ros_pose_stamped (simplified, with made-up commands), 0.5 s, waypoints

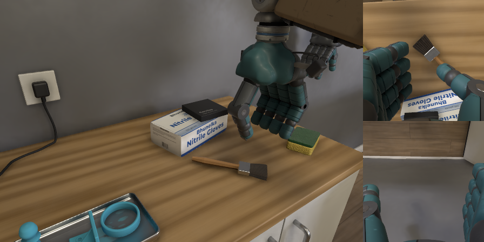R 662 -242 87, 0 0 -100, 0 100 0, 156, tips 0 -96 181, 43 93 184, 14 93 184, -14 93 184, -43 93 184. L 378 490 120, -3 2 -100, 4 100 2, 46, tips 0 37 180, 43 -35 183, 14 -35 183, -14 -35 183, -43 -35 183. Camera 54 899 369, 76 -48 -44, -53 -85 0
right_pose: {position: {x: 0.6622, y: -0.2416, z: 0.0868}, orientation: {x: 0.000, y: -1.000, z: 0.001, w: 0.001}}
right_gripper: {position: 0.1564}
right_thumb: {thumb_x: 0.0000, thumb_y: -0.0958, thumb_z: 0.1806}
right_index: {index_x: 0.0427, index_y: 0.0928, index_z: 0.1837}
right_middle: {middle_x: 0.0142, middle_y: 0.0928, middle_z: 0.1837}
right_ring: {ring_x: -0.0142, ring_y: 0.0928, ring_z: 0.1837}
right_little: {little_x: -0.0427, little_y: 0.0928, little_z: 0.1837}
left_pose: {position: {x: 0.3776, y: 0.4902, z: 0.1204}, orientation: {x: -0.018, y: -1.000, z: -0.008, w: 0.013}}
left_gripper: {position: 0.0461}
left_thumb: {thumb_x: 0.0000, thumb_y: 0.0374, thumb_z: 0.1795}
left_index: {index_x: 0.0427, index_y: -0.0346, index_z: 0.1832}
left_middle: {middle_x: 0.0142, middle_y: -0.0346, middle_z: 0.1832}
left_ring: {ring_x: -0.0142, ring_y: -0.0346, ring_z: 0.1832}
left_little: {little_x: -0.0427, little_y: -0.0346, little_z: 0.1832}

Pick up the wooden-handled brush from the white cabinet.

right_pose: {position: {x: 0.6621, y: -0.2415, z: 0.0868}, orientation: {x: 0.000, y: -1.000, z: 0.001, w: 0.001}}
left_pose: {position: {x: 0.3811, y: 0.5048, z: 0.0982}, orientation: {x: 0.298, y: -0.954, z: -0.017, w: 0.013}}
left_gripper: {position: 0.0497}
left_thumb: {thumb_x: 0.0000, thumb_y: 0.0397, thumb_z: 0.1797}
left_index: {index_x: 0.0427, index_y: -0.0361, index_z: 0.1834}
left_middle: {middle_x: 0.0142, middle_y: -0.0361, middle_z: 0.1834}
left_ring: {ring_x: -0.0142, ring_y: -0.0361, ring_z: 0.1834}
left_little: {little_x: -0.0427, little_y: -0.0361, little_z: 0.1834}
